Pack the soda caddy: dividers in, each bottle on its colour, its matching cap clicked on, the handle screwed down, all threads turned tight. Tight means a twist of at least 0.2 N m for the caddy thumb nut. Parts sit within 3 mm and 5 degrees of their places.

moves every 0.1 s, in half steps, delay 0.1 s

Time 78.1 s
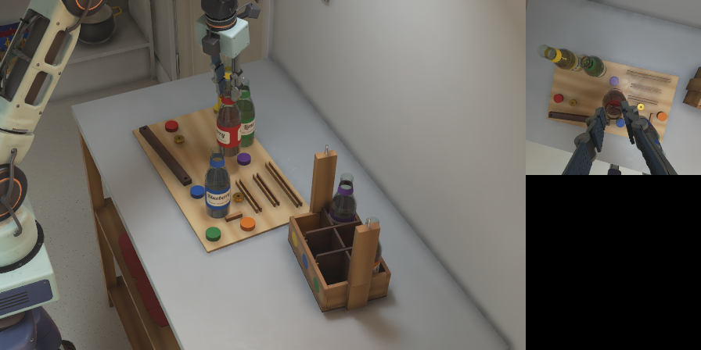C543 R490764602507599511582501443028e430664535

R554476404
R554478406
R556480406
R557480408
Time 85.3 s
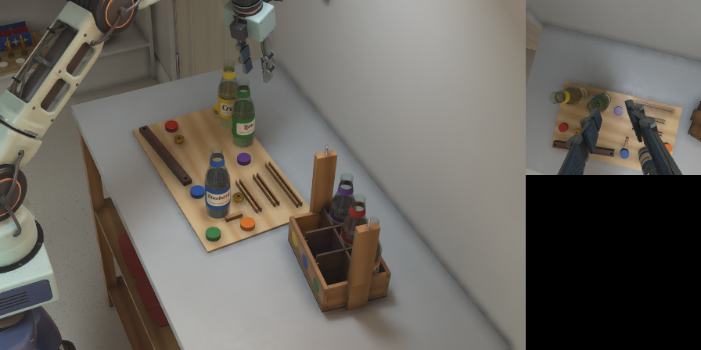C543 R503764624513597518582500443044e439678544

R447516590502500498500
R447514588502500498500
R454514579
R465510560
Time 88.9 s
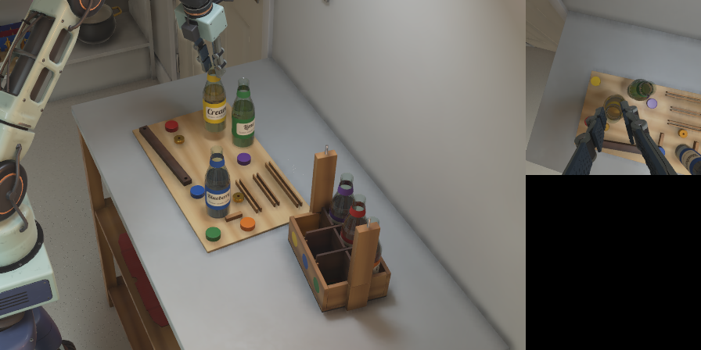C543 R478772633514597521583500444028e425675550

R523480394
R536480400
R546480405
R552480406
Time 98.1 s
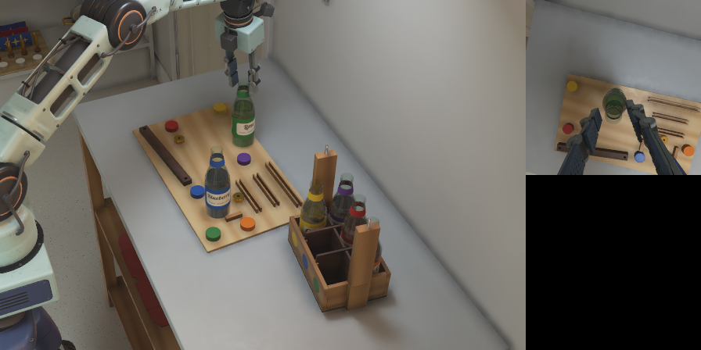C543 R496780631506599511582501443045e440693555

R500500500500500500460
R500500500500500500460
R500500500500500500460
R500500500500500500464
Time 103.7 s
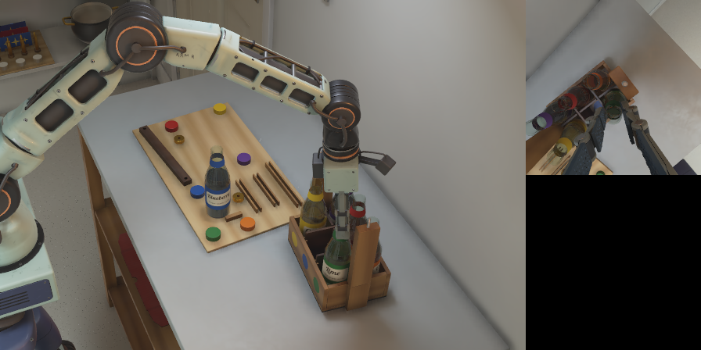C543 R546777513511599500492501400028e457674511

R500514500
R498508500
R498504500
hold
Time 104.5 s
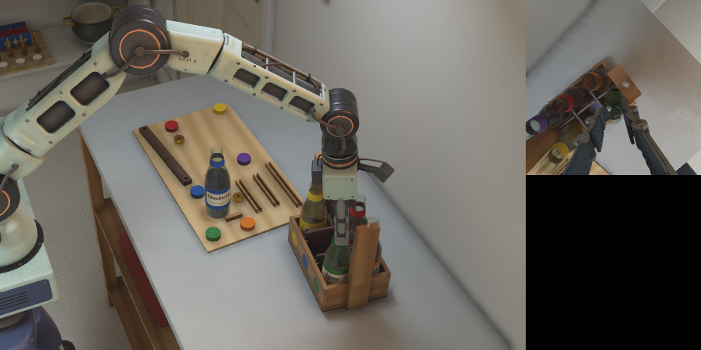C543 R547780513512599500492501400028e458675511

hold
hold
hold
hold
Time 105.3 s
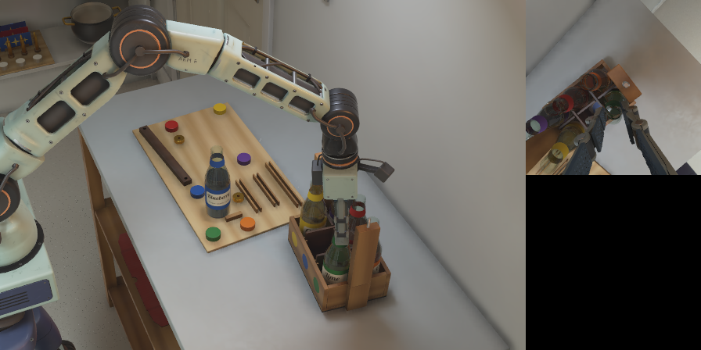C543 R547780513512599500492501400028e458675511

hold
hold
hold
R500494500
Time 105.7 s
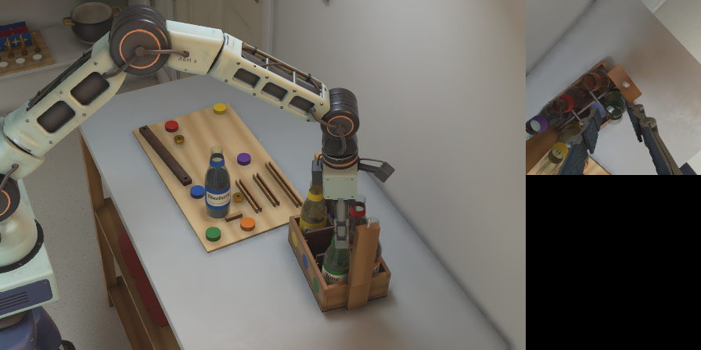C543 R547780513512599500492501400045e458675511

R500474500
R498456502
R487458510
R475470521
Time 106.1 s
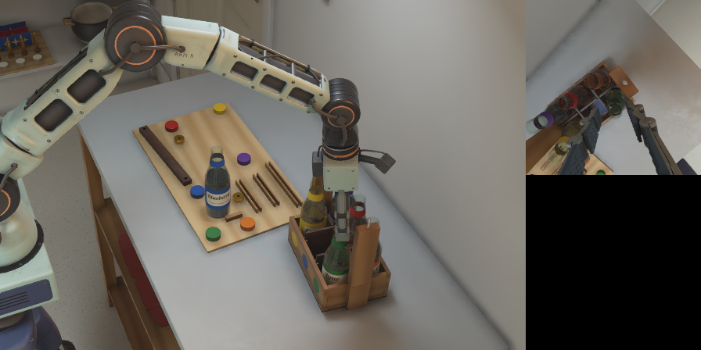C543 R546773514512599500492501400045e456673511

R455482539500500504500
R439490555
R428494566500500504500
R423496569499500506500
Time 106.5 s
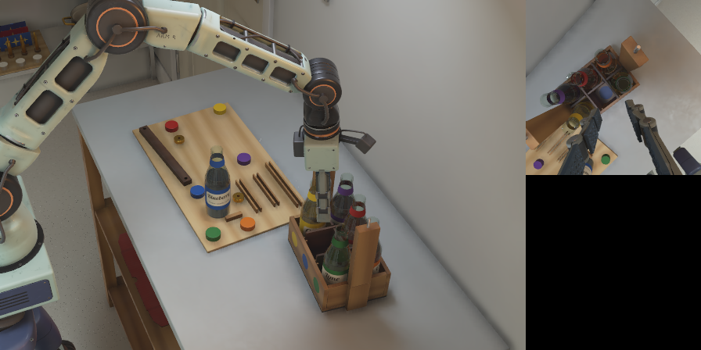C543 R535770523510599500492501400045e449667514

R425498570
R425500568501500506500
R425498568501500506500
R423498569501500506500
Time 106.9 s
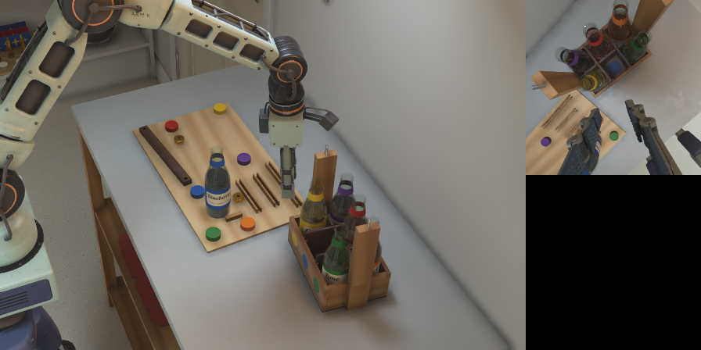C543 R519769538507600500492501400045e439661519

R423498569499500506500
R423498569499500506500
R425498568
R428500566502500504500
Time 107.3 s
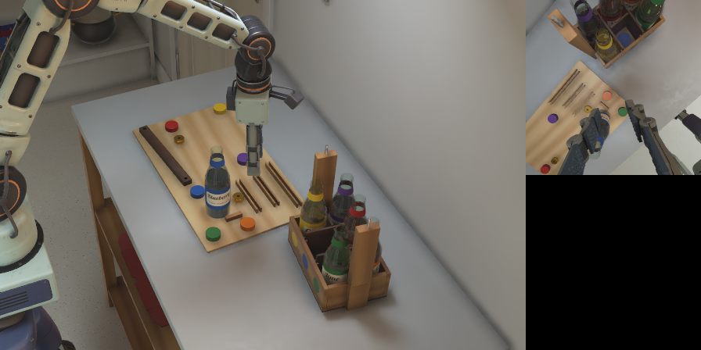C543 R502769553504600500492500400045e430657522

R430498564501500506500
R434498561
R450500546
R466500530
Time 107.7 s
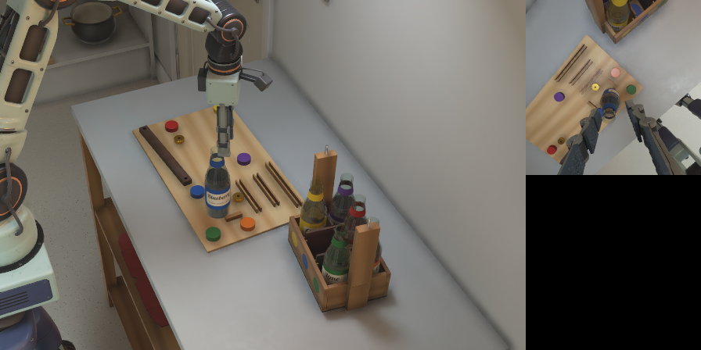C543 R487769567501600500492500400045e423655525

R484502516
R495506505
R500506500
hold
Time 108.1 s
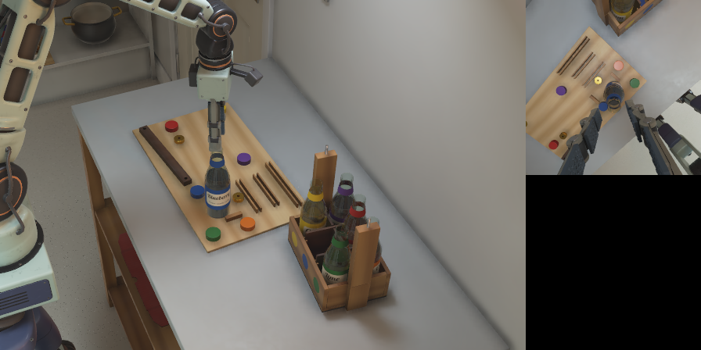C543 R484770570501600500492501400045e421655526

hold
R500502500
R500514500
R498526500
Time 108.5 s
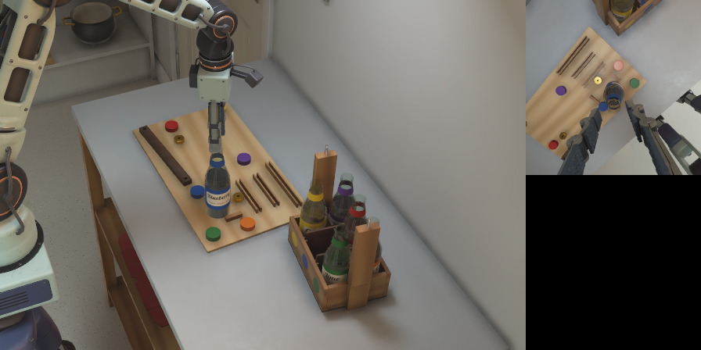C543 R484770569501600501492501400045e421655526

R500536500
R500540500
R500534500
R500522500
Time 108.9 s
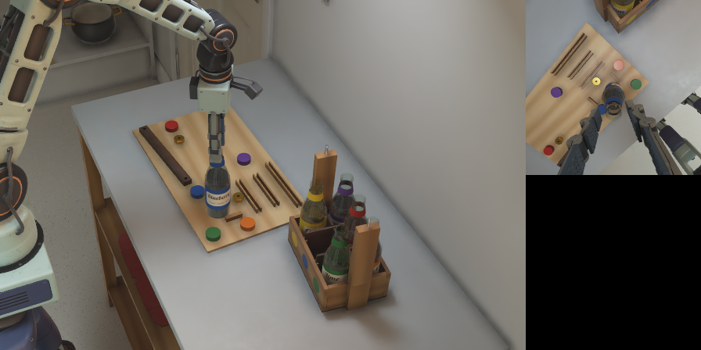C543 R484778569500600500492500400045e423657529

R500510498
R500504498
hold
hold
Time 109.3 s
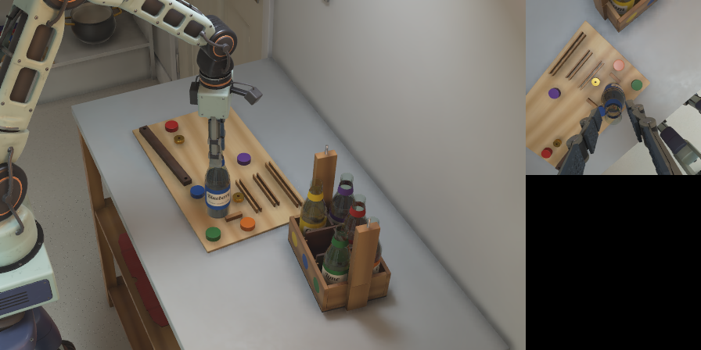C543 R484780569501600501492501400045e424658530

R500500500500500502460
R500500500500500502460
R500500500500500500460
R500500502500500498465
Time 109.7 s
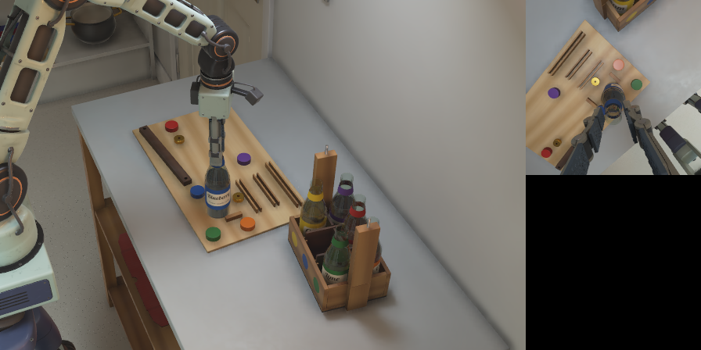C543 R484780569500600501492500400029e425659530

hold
R500500500
R502490498
R504470497
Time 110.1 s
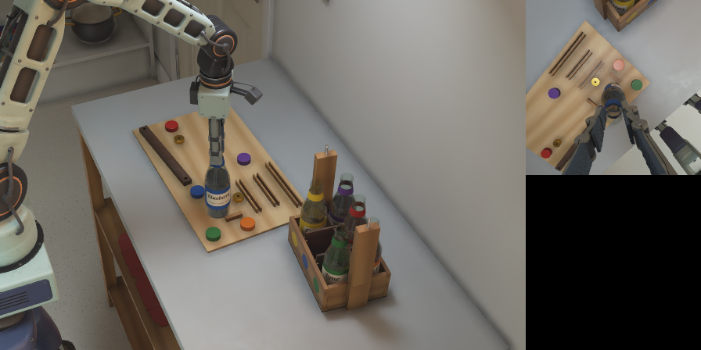C543 R484780569500600500492500400028e424658530

R514458484
R532458466
R548464449
R562462439e514498482
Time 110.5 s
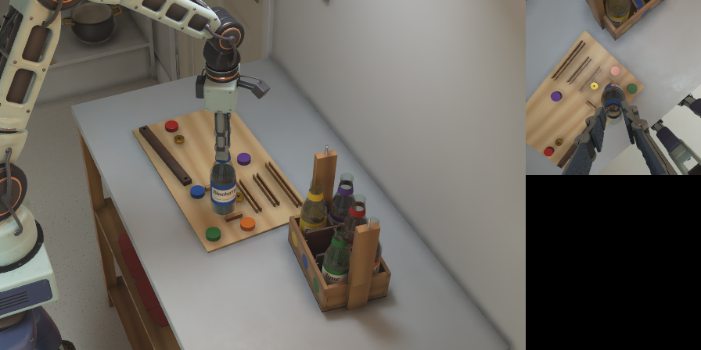C543 R489772564501600501492501400028e424656526

R564460433
R567458431
R567458430
R567460431
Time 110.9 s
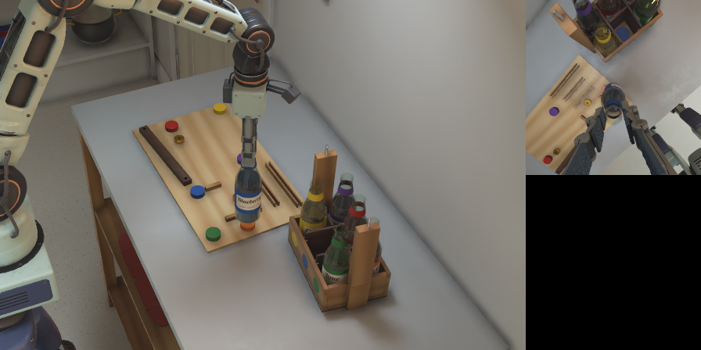C543 R503764550500600501492501400028e428656522

R566462433
R569460430
R568464434
R572472440
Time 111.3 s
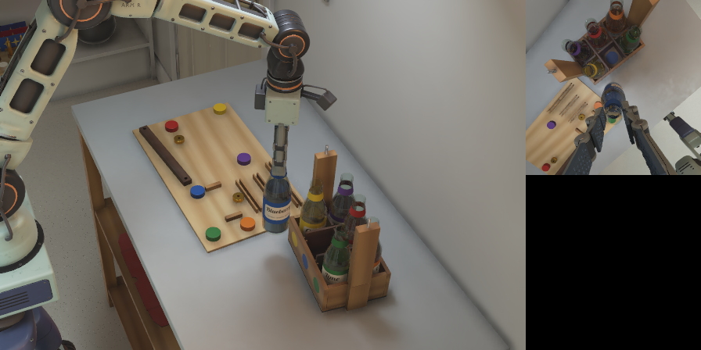C543 R518756535500600501492501400028e435658517

R575484459
R583498480
R575506499
R557508511
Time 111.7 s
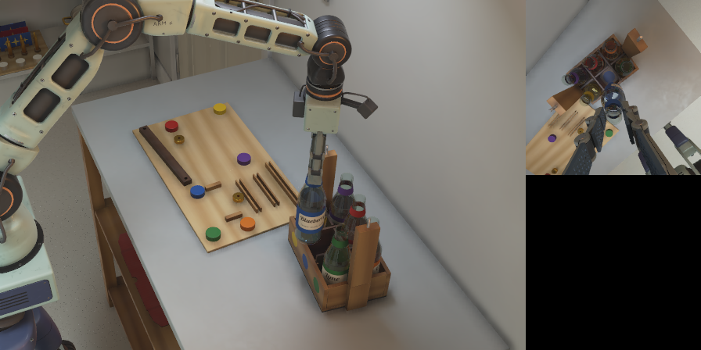C543 R535754527500600500492500400028e447666515

R535504512
R515502508
R504502502
hold
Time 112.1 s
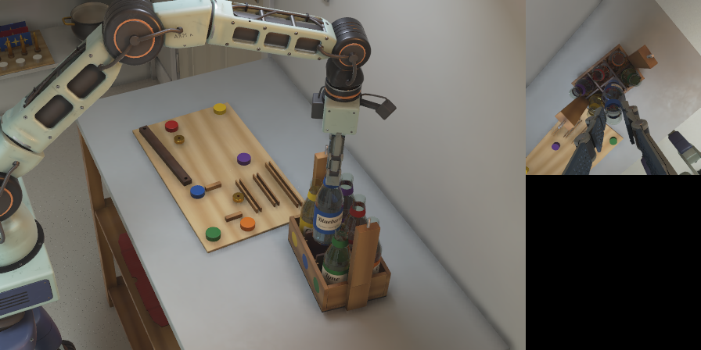C543 R541755529501600500492500400028e455673516

hold
hold
R498504498
R496514498
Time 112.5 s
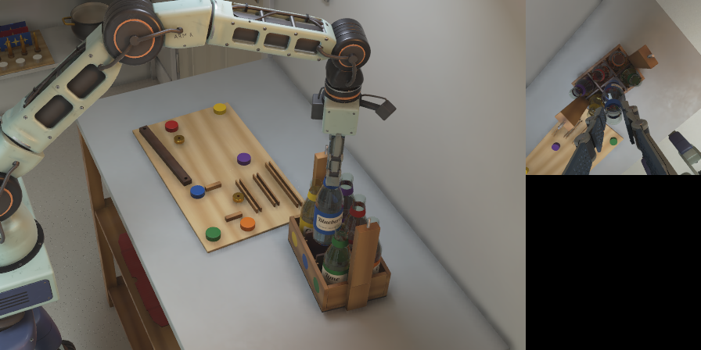C543 R541756529501600500492501400028e455674516

R496522498
R498524500
R500526500
R500528500
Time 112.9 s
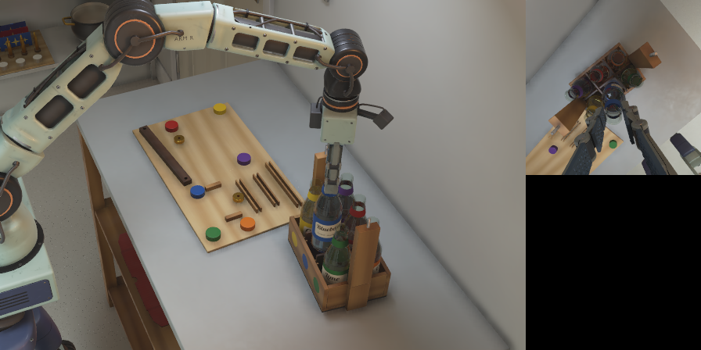C543 R541761529501600500492501400028e455674516

R500528500
R498532500
R498540500
R498548500
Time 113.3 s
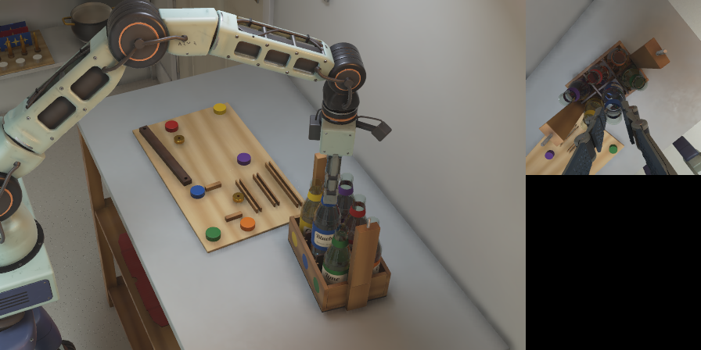C543 R541769529501600500492501400028e456676517

R500544498
R500536498
R498526500
R498514502
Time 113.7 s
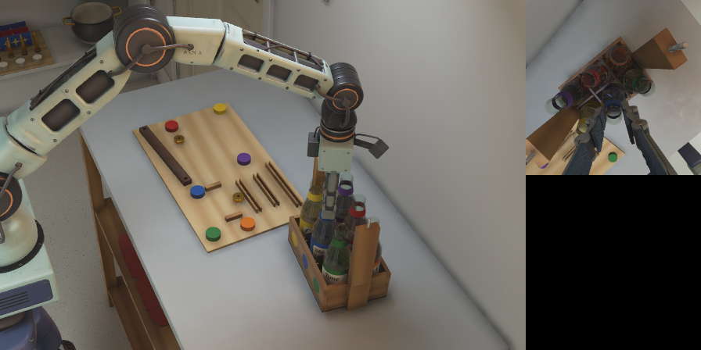C543 R541778528501600500492500400028e458678517

R500506500
R500504500
hold
hold
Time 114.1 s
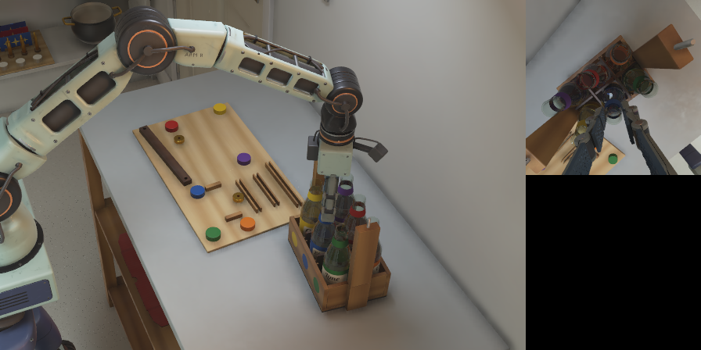C543 R541780529501600500492500400028e459679518

R500498500
hold
hold
hold
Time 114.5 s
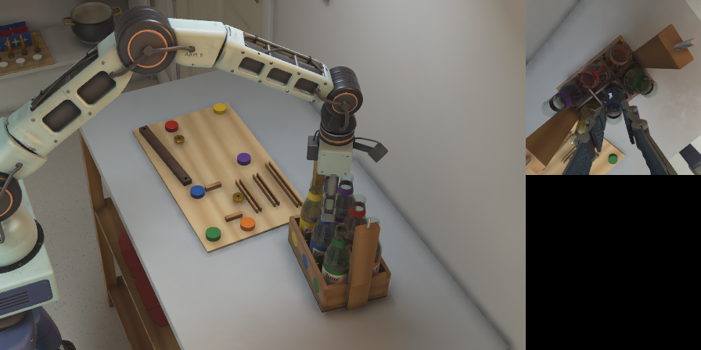C543 R541780529501600500492500400028e459679518

R500500500500500500518
hold
hold
hold
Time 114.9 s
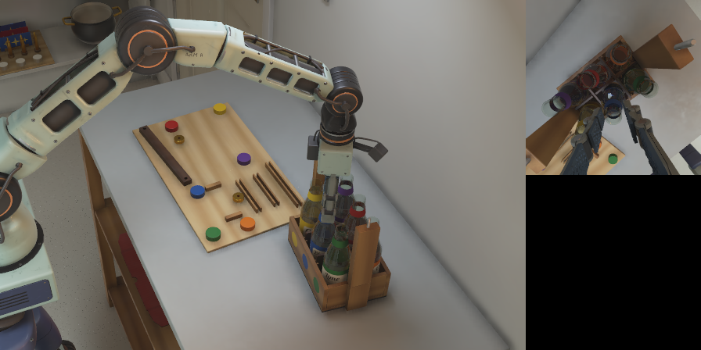C543 R541780529501600500492500400041e459679518

hold
hold
R500492500
R500468500
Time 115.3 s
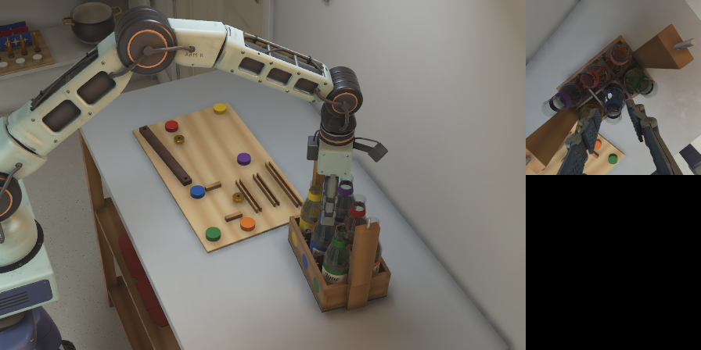C543 R541780529501600500492500400047e459679518

R492456499
R476468499
R456492501
R435516506
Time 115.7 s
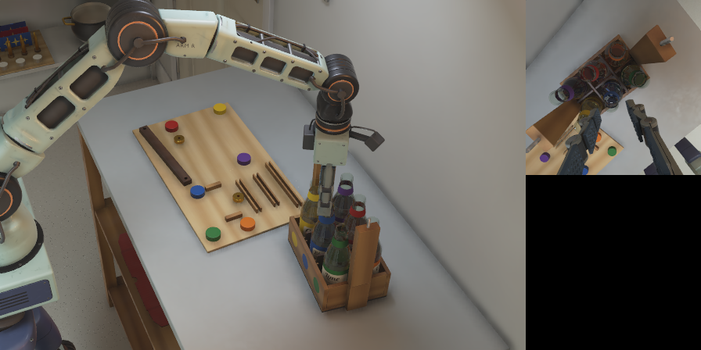C543 R537773529501600501492501400047e456675517

R420538513
R419554522
R422560531
R423562537
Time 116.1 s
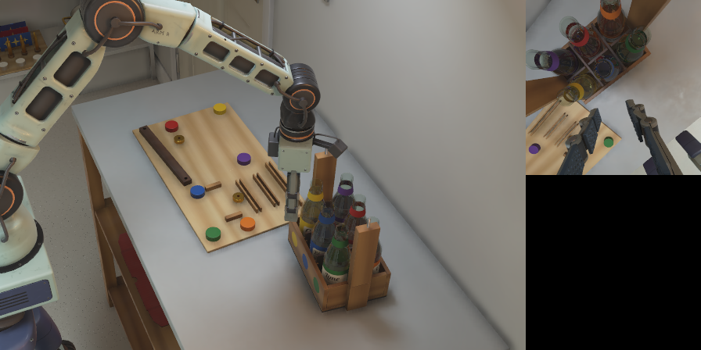C543 R521782532501600500492501400047e447667519

R423562537
R421562535
R421560535
R423560537
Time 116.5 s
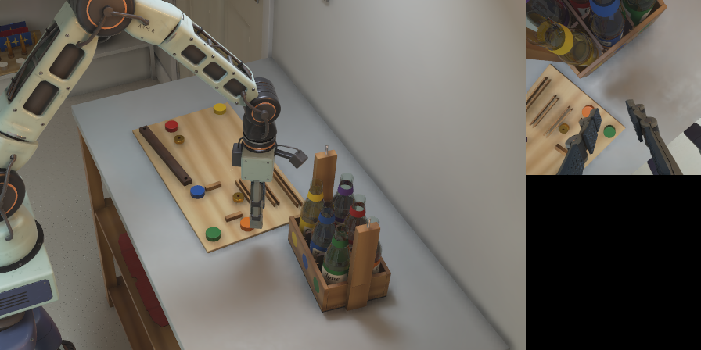C543 R504796540501600500492500400047e442666524

R425562537
R427558536
R436550531
R449540524
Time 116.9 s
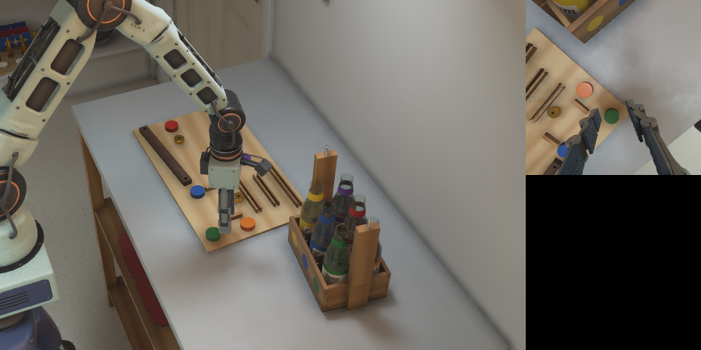C543 R488808548501600500492500400047e439667530

R468526516
R485516508
R496508502
R500504500
